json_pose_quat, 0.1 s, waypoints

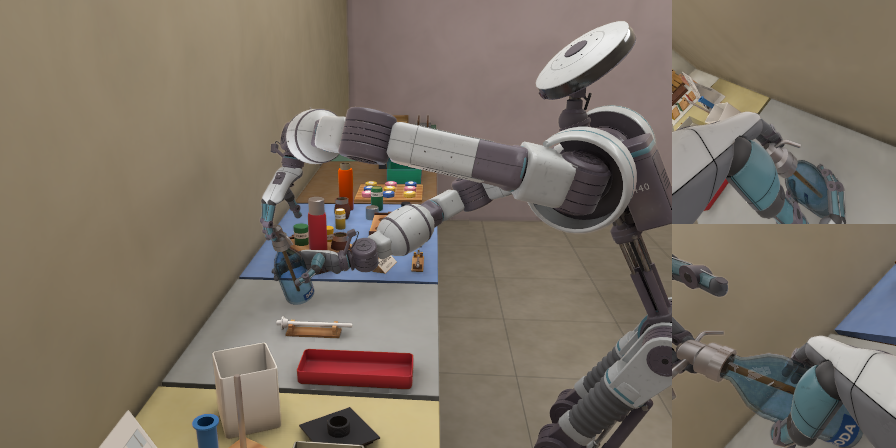R 864 235 105, 19 96 -21, 98 -20 -1, 74, tips 15 12 152, 30 108 154, 6 106 155. L 869 236 270, -2 -25 -97, -8 -97 25, 111, tips 21 7 153, 30 -122 154, 5 -126 154. Base. Camera -212 1682 848, 50 -81 -31, -85 -52 -3
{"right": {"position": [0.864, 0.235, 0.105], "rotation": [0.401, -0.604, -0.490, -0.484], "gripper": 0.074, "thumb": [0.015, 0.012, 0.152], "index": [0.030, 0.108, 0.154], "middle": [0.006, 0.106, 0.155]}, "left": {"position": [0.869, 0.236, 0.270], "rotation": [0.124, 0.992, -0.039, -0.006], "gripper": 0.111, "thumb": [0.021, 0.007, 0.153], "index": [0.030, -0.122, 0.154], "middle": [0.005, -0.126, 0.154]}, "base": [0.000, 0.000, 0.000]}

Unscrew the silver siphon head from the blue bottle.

{"right": {"position": [0.864, 0.242, 0.105], "rotation": [0.395, -0.608, -0.496, -0.477], "gripper": 0.060, "thumb": [0.021, 0.048, 0.147], "index": [0.029, 0.081, 0.153], "middle": [0.007, 0.095, 0.152]}, "left": {"position": [0.865, 0.208, 0.272], "rotation": [0.096, 0.994, -0.043, -0.006], "gripper": 0.109, "index": [0.030, -0.123, 0.155], "middle": [0.005, -0.120, 0.154]}}
